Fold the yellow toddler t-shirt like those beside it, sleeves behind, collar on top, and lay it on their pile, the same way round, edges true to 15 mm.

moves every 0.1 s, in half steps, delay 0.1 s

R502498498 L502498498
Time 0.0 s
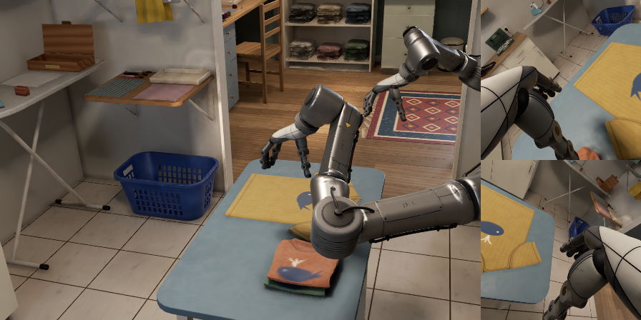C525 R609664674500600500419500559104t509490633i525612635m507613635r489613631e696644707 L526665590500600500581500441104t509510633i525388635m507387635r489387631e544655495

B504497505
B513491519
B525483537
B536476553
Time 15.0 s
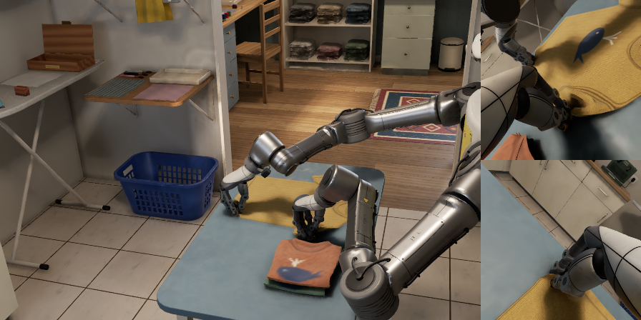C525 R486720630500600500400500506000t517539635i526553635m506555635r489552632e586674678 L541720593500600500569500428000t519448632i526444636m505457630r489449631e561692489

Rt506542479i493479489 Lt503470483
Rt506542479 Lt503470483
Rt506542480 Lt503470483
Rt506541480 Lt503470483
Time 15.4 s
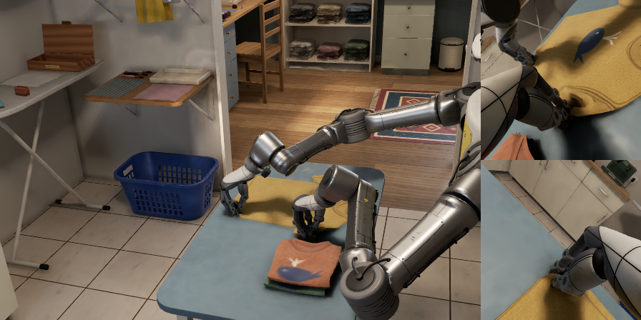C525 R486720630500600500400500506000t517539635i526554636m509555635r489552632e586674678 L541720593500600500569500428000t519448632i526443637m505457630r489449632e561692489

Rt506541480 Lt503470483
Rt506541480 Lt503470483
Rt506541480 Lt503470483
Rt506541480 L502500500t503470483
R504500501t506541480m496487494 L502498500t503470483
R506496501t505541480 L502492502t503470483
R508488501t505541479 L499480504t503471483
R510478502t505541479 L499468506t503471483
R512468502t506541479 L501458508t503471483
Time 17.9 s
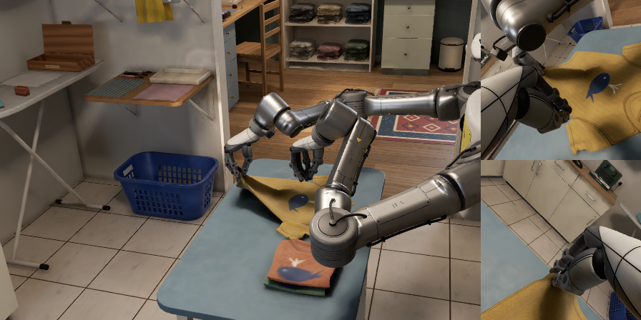C525 R491691638500600500400500509000t517540635i526554636m507555636r489551632e587659688 L541678603500600500567500426000t518451632i527443637m506451633r489445632e544666506

R509470520500502498500t505541479 L507452517t500501500
R509474516500502500500t506541479 L506460513t500501500
R508478514t506541479 L506470511500502500500i500501500
R505486509500502500500t506541479 L505480509m500497501
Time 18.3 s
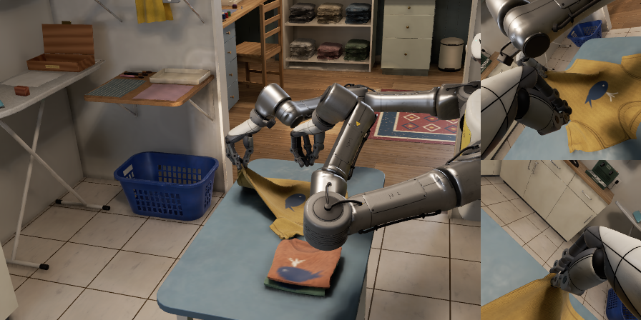C525 R492685641500600500401500510000t517540635i526554636m507555636r489551632e588656691 L542668607500600500567500426000t518453632i526444636m506449634r489445632e541659511

R503490505t505541479 L503486505
Rt505541479e500492500
Rt506541479
Rt506541479 L504498501
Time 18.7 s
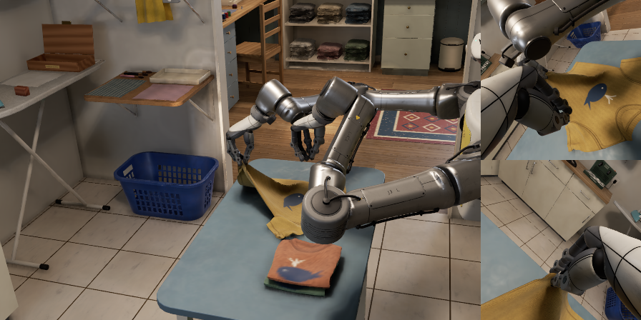C525 R493683643500600500401500511000t517540635i526554636m507555636r489551632e588655691 L542665608500600500566500425000t518454632i527444636m506447635r489445632e541657512

Rt505541479
Rt505541479 Lm501500500
Rt505541479
Rt506541479
Rt506541479 Li499502499
Rt506541479
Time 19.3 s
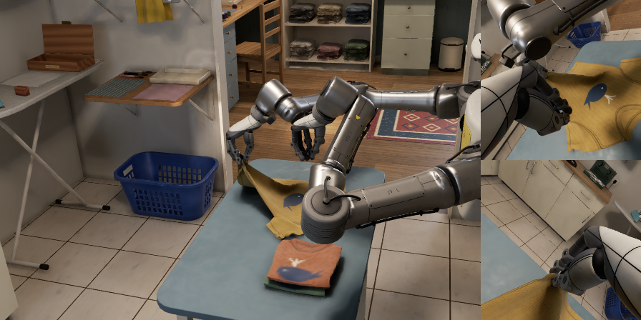C525 R493683643500600500401500511000t517540635i526554636m507555636r489551632e588654692 L542665608500600500566500425000t518454632i527444636m507447635r489445632e541657513

Rt505541479
Rt505541479
Rt506541479
Rt506541479 Lt500499500
Rt506541479 L502500500500498500500t500501500i499500500m500498500r500498500
Rt505541479 L500502498500496500500t498512502i501489502m500487502r500490501
Rt505541479 L499506496500492500500t496526502i501478502m501476502r500479501
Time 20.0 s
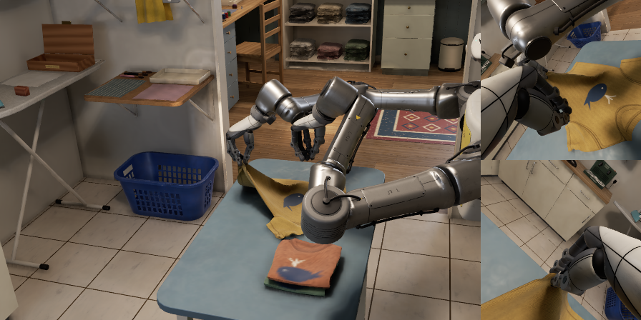C525 R493683642500600500401500511000t517540635i526554636m507555636r489551632e588654692 L542666608500600500567500425000t518454632i526443636m507446635r489444631e541657513

Rt506541479 L497510495500486500500t495528501i500479500m500474501r500475500
Rt506541479 L493516493500478500500i499481498m500483499r500483499e501498494
Rt506541479 L492522490500472502500m499491499r500490499e502482490
Rt505541479 L488526488500468502500t500502500i499495499e502482490
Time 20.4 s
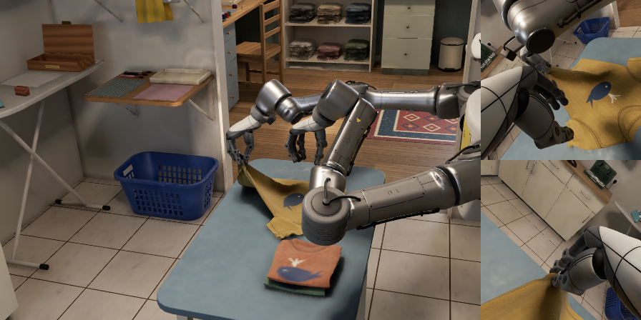C525 R493683642500600500401500511000t517540635i526554636m507555636r489551632e588655692 L541668607501600500573499432045t513481634i526421637m507419636r489419632e541657512

Rt505541479 L488530488500466500500e501492494
Rt505541479 L486534489500466500500e500490498
Rt506541479 L485534491500466500500t500499500e499484494
Rt506541479 L486536489500466502500e500480500
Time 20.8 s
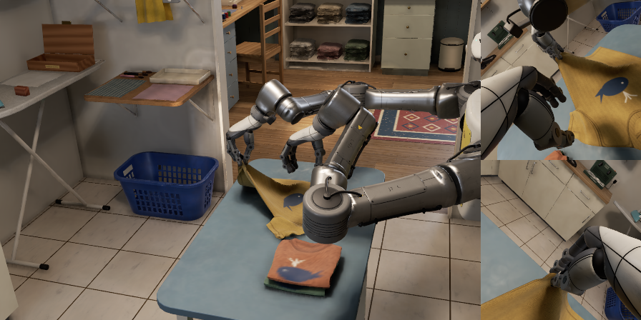C525 R493683642500600500401500511000t517540635i526554636m507555636r489551632e588654692 L538675604501600500587500451052t513483634i525415636m506416635r489415631e541654510

Rt505541479 L486536489500466502500e498480500
Rt505541479 L487538492500468500500e499480504
Rt505541479 L485542493500468500500e496484509
Rt506541479 L485536495500470500500e496482513
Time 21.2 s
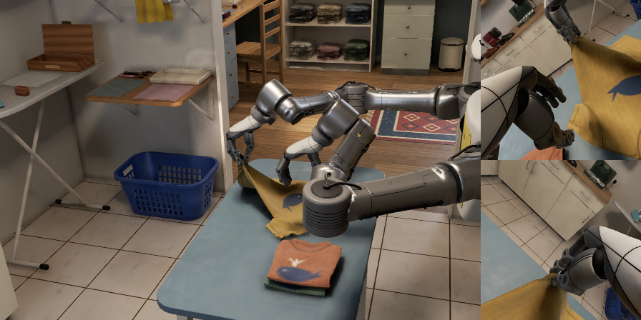C525 R493684642501600500401501511000t517540635i526554636m507555636r489551632e588655692 L534683602500600500597500474051t513483634i525415636m506416635r489415631e541650509

Rt506541479 L485544495500470500500e496488513
Rt506541479 L483540495500470502500e493486517
Rt505541479 L485546495500470502500e495492519
Rt505541479 L484546497500470500500e492494521
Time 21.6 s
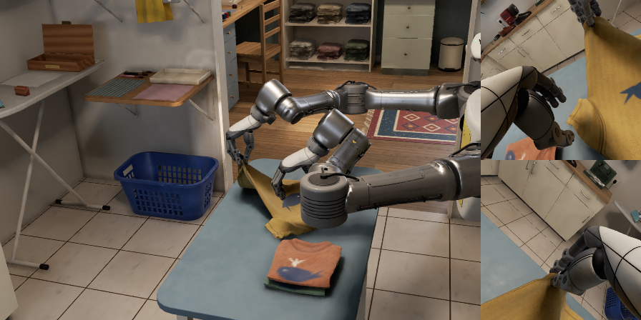C525 R493683643500600500401500511000t517540635i526554636m507555636r489551632e588654692 L530692601500600500600500496051t513483634i525415636m506416635r489415631e540646512

Rt506541479 L484548497500472500500e494492521
Rt506541479 L482550499500472500500e494494525
Rt506541479 L482550499500474500500e495502526
Rt505541479 L484546499500476500500e494514525
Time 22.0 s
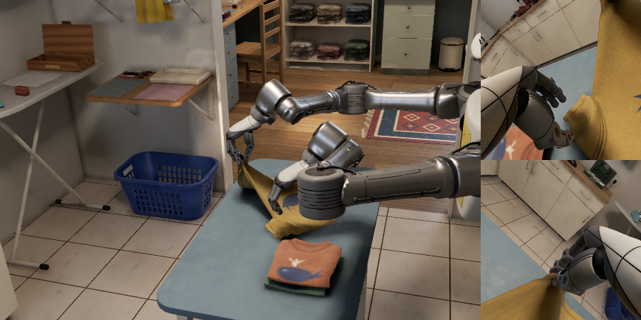C525 R493683643500600500401500511000t517540635i526554636m507555636r489551632e588654692 L526702600500600500599500517051t513483634i525415636m506416635r489415631e539645516

Rt505541479 L488540500500482502500
Rt506541479 L490530500500486502500
Rt506541479 L494520499500490500500
Rt506541479 L498510500
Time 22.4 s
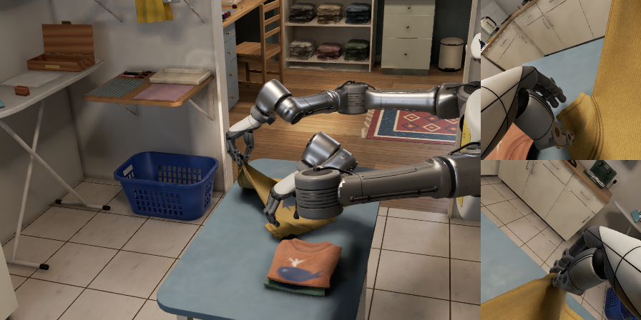C525 R493683643500600500401500511000t517540635i526554636m507555636r489551632e588654692 L523711600500600500595500531051t513483634i525415636m506416635r489415631e539648520

Rt505541479
Rt505541479
Rt506541479
Rt506541479
Rt506541479
Rt505541479
Rt505541479 L502500500
Rt506541479 L502504500
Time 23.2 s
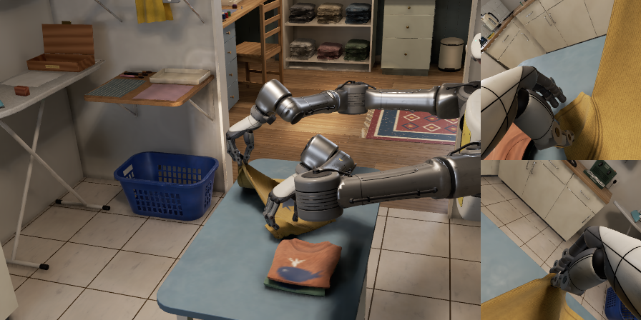C525 R493683643500600500401500511000t517540635i526554636m507555636r489551632e588655692 L522713600500600500594499533051t513483634i525415636m506416635r489415631e539649521

Rt506541479 L502510500500500502500
Rt506541479 L500514500
Rt505541479 L500516498
Rt505541479 L500518498500500502500
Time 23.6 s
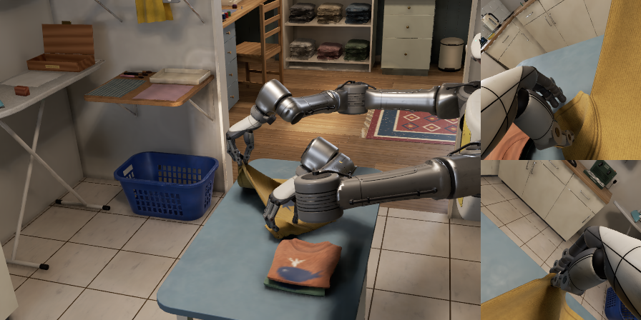C525 R493683643500600500401500511000t517540635i526554636m507555636r489551632e588655692 L522715600500600500594500533051t513483634i525415636m506416635r489415631e539651521

Rt506541479 L500518498
Rt506541479 L500518498498500502500
Rt506541479 L500514500
Rt505541479 L500510500500500502500
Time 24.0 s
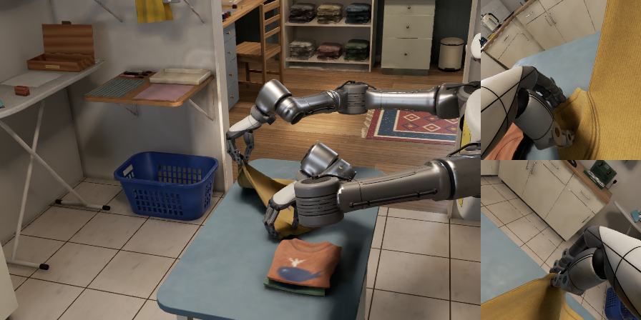C525 R493683643500600500401500511000t517540635i526554636m507555636r489551632e588654692 L522719600499600499594501533051t513483634i525415636m506416635r489415631e539653521

Rt505541479
Rt506541479
Rt506541479 L502504500
Rt506541479 Li499501499
Rt505541479 Lm501500500
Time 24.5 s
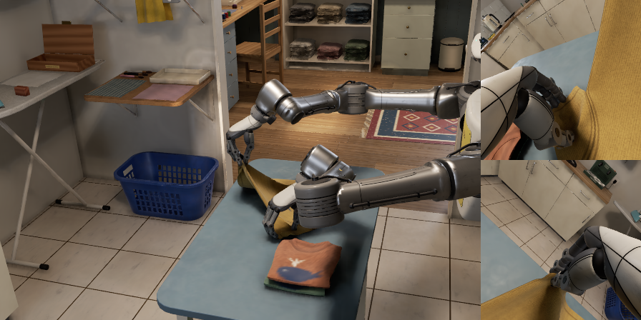C525 R493683643500600500401500511000t517540635i526554636m507555636r489551632e588655692 L521720600498600499594502533050t513483634i525416635m506416635r489415631e539654521

Rt505541479 Lt501496500i500505500m500504500r500504500
Rt506541479 Lt501495500m500505500r500505500
Rt506541479 Lr500505500
Rt506541479 Lt501496500i500505500m500505500r500505500
Rt505541479 Lt501496500i500505500m500505500r500505500
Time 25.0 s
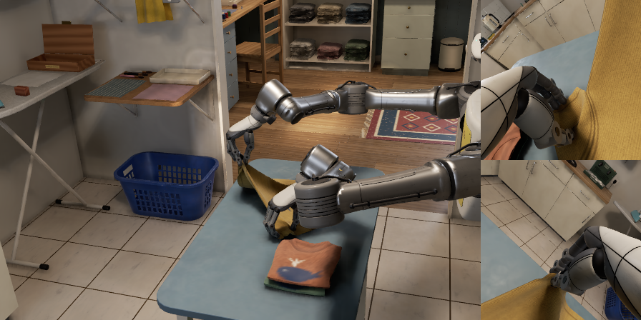C525 R493683643500600500401500511000t517540635i526554636m507555636r489551632e588655692 L521720600498600500594502533043t514480634i525421636m506421635r489420631e539654521

Rt505541479 Li500505500r500505500
Rt506541479 Lt501496500i500505500m500504500r500505500
Rt506541479 Lt501496500i500505500m500504500r500505500
Rt506541479 Lt501496500i500505500m500504500r500505500
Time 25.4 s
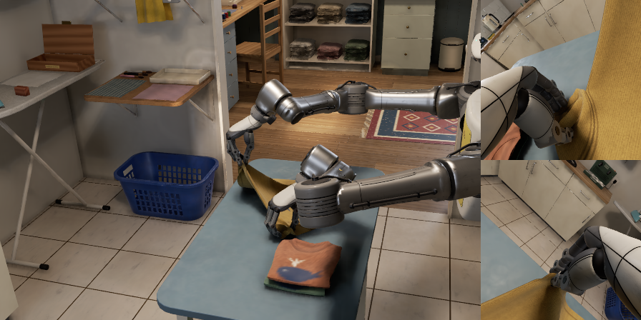C525 R493683643500600500401500511000t517540635i526554636m507555636r489551632e588655692 L521720600498600500594502533035t514478634i525427636m506427635r489427631e539654521

Rt505541479 Lt501495500i500506500m500504500r500505500
Rt505541479 Li500506500m500504500r500505500
Rt506541479 Lt501495501i500506500m500504501r500506500
Rt506541479 Lt501495500i500506499m500504500r500506500
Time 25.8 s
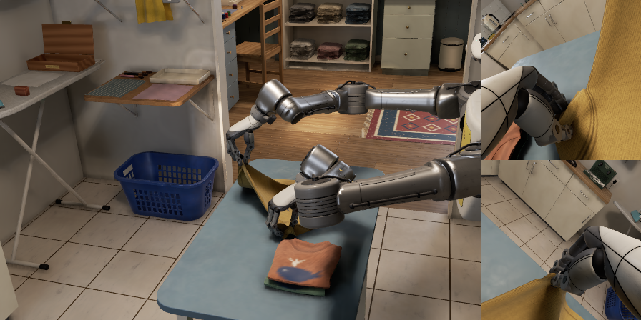C525 R493683643500600500401500511000t517540635i526554636m507555636r489551632e588655692 L521720600498600500594502533025t515474634i525434636m506432635r489433632e539654521

Rt505541479 Lt501494500i500506500m500505500r500506500
Rt505541479 Lt501493500i500505500m500505500r500506500
Rt506541479 Lt501494500i500505500m500504500r500506500
Rt506541479 Lt501494500i500506500m500505500r500506500
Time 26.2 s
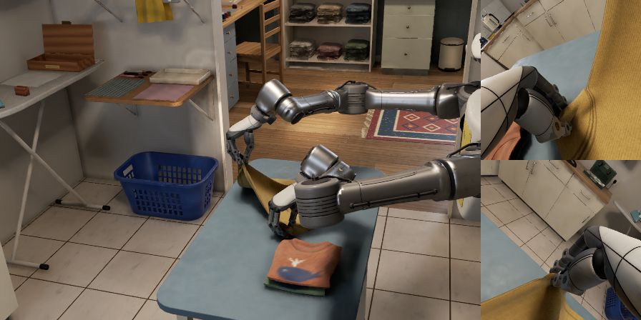C525 R493683643500600500401500511000t517540635i526554636m507555636r489551632e588655692 L521720600498600500594502533013t515468635i525441636m506438635r489441632e539654521

Rt505541479 Lt501494500i500506500m500505500r500506500
Rt505541479 Lt501494500i500506499m500505500r500505499
Rt505541479 Lt501493500m500505500
Rt506541479 Lt500497499m500505500
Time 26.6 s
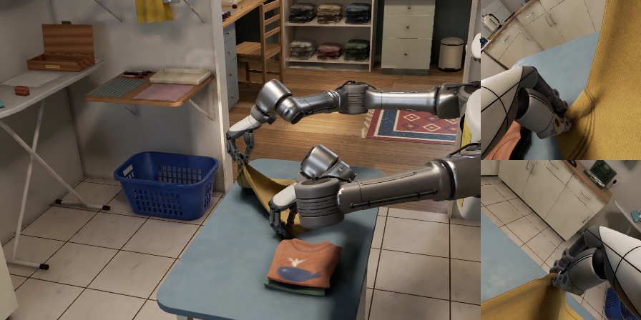C525 R493683643500600500401500511000t517540635i526554636m507555636r489551632e588655692 L521720600498600500594502533003t516464635i525447635m506443635r489448631e539654521

Rt506541479 Lm500506499
Rt505541479 Lt502486496i498506497m500503498
Rt505541479 Lt503472490i496514494m500506496
Rt505541479 Lt505460482i494520490m499509494
Rt506541479 Lt505459480i492520490m499511494
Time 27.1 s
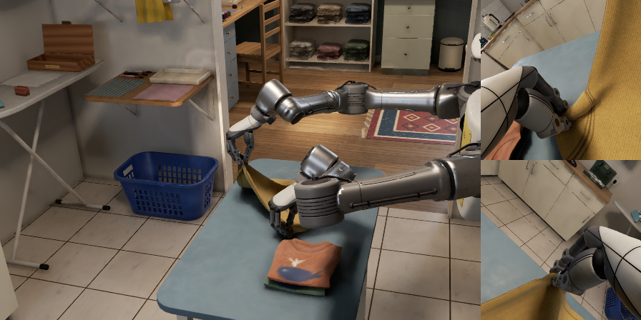C525 R493683643500600500401500511000t517540635i526554636m507555636r489551632e588655692 L521720600498600500594502533000t516462635i527448635m507445635r489448631e539654521

Rt506541479 Lt505460481i491518491
Rt505541479 L502504498t505461480i493521489
Rt505541479 Lt505461480
Rt505541479 Lt505461480i493522489
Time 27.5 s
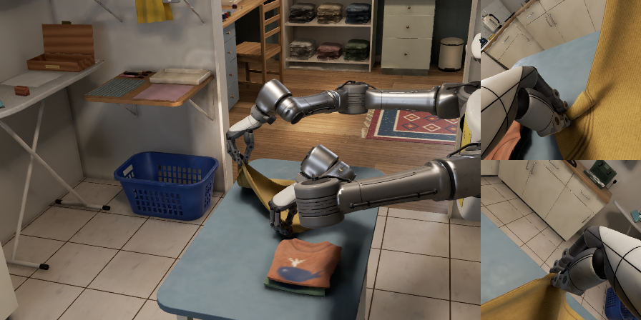C525 R493683643500600500401500511000t517540635i526554636m507555636r489551632e588655692 L521720600498600499594502533000t517460635i526447635m507445635r489448631e539654521

Rt506541479 Lt505461481
Rt506541479 Lt505461481
Rt505541479 Lt505461480
Rt505541479 Lt505461480m498512494
Rt505541479 Lt505461480
Rt506541479 Lt505461480
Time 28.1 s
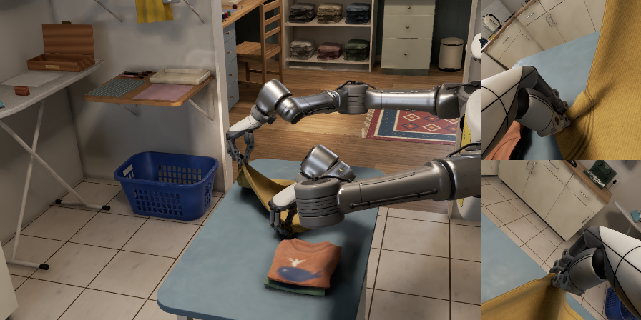C525 R493683643500600500401500511000t517540635i526554636m507555636r489551632e588655692 L521720600498600499594502533000t517460635i526447635m505445635r489448631e539654521

Rt506541479 Lt505461480
Rt505541479 Lt505461480
Rt505541479 Lt505461481
Rt505541479 L502502498t505461481
Rt506541479 L502498498t505461481
R502498502t506541479 L504490501t505461480
R503496505500502500500t505541479 L504480501t505461480
R505496505t505541479 L506468503500500498500t505461480e498476500
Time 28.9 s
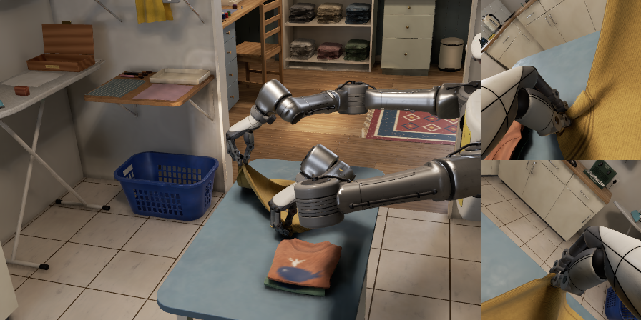C525 R493683643500600500401500511000t517540635i526554636m507555636r489551632e588655692 L521719600498600499594502533000t517460635i526447635m504447635r489449631e539654521

R507494505500502500500t505541479 L505460505500502498500t505461480
R506494509500504500500t505541479 L505454505500502498500t505461480e497460504
R504492511t506541479 L505448505500502498500t505461480e499444504
R506496511500504500500t505541479 L505448505500504498500t505461480e501440506
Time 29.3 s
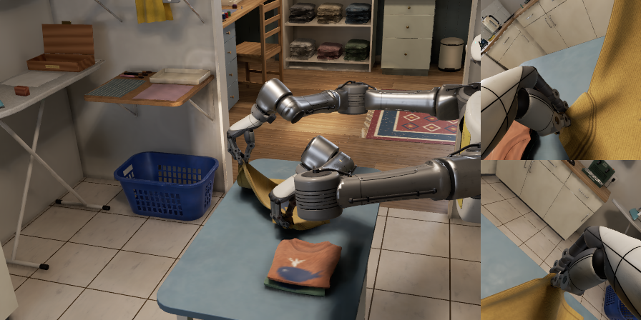C525 R493683644500600500401501513000t517540635i526554636m507555636r489551632e589655692 L522712601499600500595501532000t517460635i526447635m504447635r489449631e538648521

R508496512500506500500t505541479 L505448507t505461480
R508494514500508500500t505541479 L503446507500504500500t505461480
R507496516502508500500t505541479 L503448507500504500500t505461480
R507494519502508500500t505541479 L503448509500506500500t505461480
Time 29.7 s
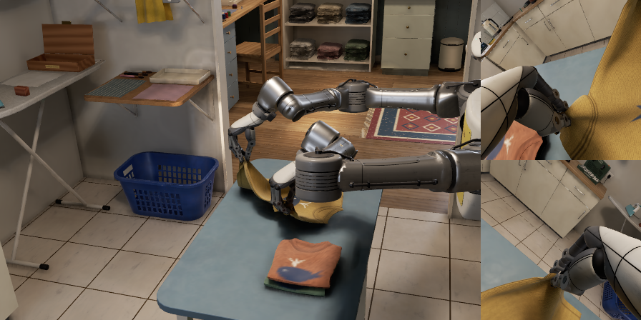C525 R494682647501600500402501517000t517540635i526554636m507555636r489551632e590654694 L523701602500600500595500530000t517460635i526447635m504447635r489449631e539638522

R509494520500508500500t505541479 L505448509500506500500t505461480
R512494522500508500500t505541479 L505448509500506500500t505461480
R512492522500508500500t505541479 L505448509500506500500t505461480e507456505
R512492522500510500500t505541479 L503448509500506500500t505461480e511440506
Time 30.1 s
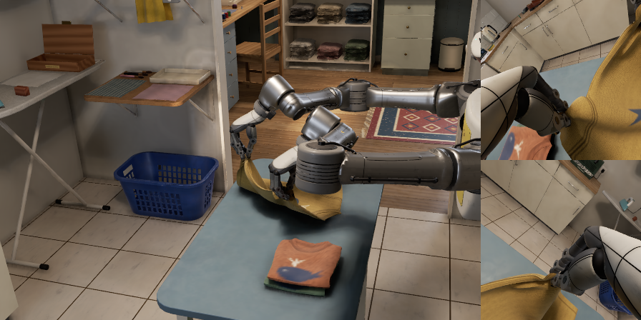C525 R496681651500600500403500523000t517540635i526554636m507555636r489551632e591654696 L523691604500600500597500526000t517460635i526447635m504447635r489449631e539632522

R512492522500510500500t505541479 L502446511500506500500t505461480e511444506
R512490524500510500500t505541479 L502446511500508500500t505461480
R510490522500510500500t505541479 L502448511500508500500t505461480
R512488522500512500500t505541479 L502450511500508500500t505461480
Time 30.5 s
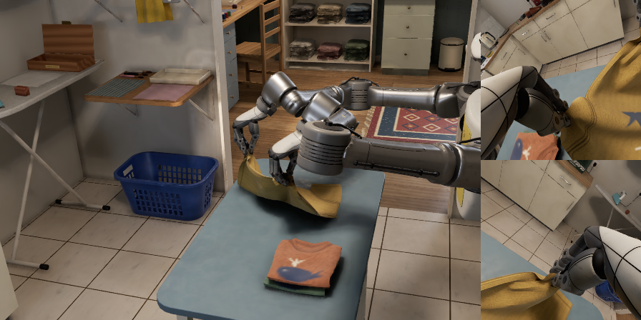C525 R498680656500600500405500530000t517540635i526554636m507555636r489551632e593654699 L523680606500600500598500521000t517460635i526447635m504447635r489449631e542621522

R514484525500512500500t505541479 L500450512500508500500t505461480
R516480527500512500500t505541479 L500448512500510500500t505461480
R516478525500512500500t505541479 L498448514500510500500t505461480
R516476523502512500500t505541479 L496452513500510500500t505461480
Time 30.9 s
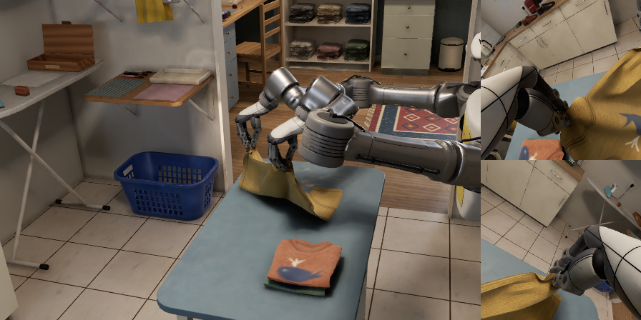C525 R500677661500600500407500538000t517540635i526554636m507555636r489551632e594653701 L523670608500600500599500515000t517460635i526447635m504447635r489449631e543616522

R514476523502512498500t505541479 L496456513500508500500t505461480
R513478521500510498500t505541479 L498462512500508500500t505461480
R511482516500508500500t505541479 L498470510500506500500t505461480
R508486510t505541479 L499478506502504500500t505461480
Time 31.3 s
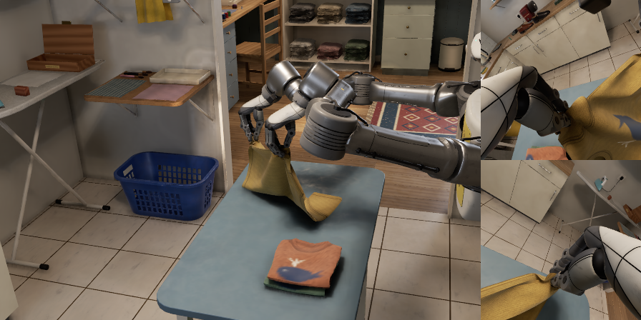C525 R503673666500600500411500545000t517540635i526554636m507555636r489551632e595650703 L522661611500600500600500509000t517460635i526447635m504447635r489449631e544612523

R507490507500504500500t505541479 L499484504502504500500t505461480
Rt505541479 Lt505461480
Rt505541479 Lt505461480
Rt505541479 L502498498t505461480
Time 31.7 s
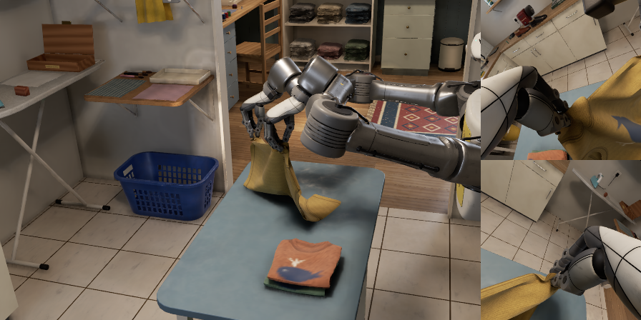C525 R504671668500600500412500548000t517540635i526554636m507555636r489551632e596650704 L521658612500600500600500506000t517460635i526447636m504447635r489449631e544611524

Rt505541479 Lt505461480
Rt505541479 Lt505461480
Rt505541479 Lt505461480
Rt505541479 Lt505461480
R502498498t505541479 L502498498t505461480
Rt505541479 Lt505461480
Rt505541479 Lt505461480
R502496498t505541479 L502498498t505461480
Rt505541479 Lt505461480
Rt505541479 Lt505461480e501494504
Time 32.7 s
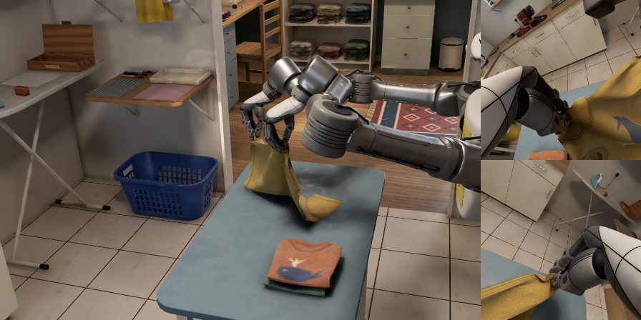C525 R504671667500600500412500548000t517540635i526554636m507555636r489551632e596650704 L521658612500600501600500506000t517460635i526447636m504447635r489449631e544611523

R502492498t505541479e496488497 L502492498t505461480
R502480498t505541479e498478500 L502480498t505461480e499482504
R502468500t505541479e498468498 L504468499t505461480e497474504
R504458501t505541479e498462498 L504458501t505461480e497464506
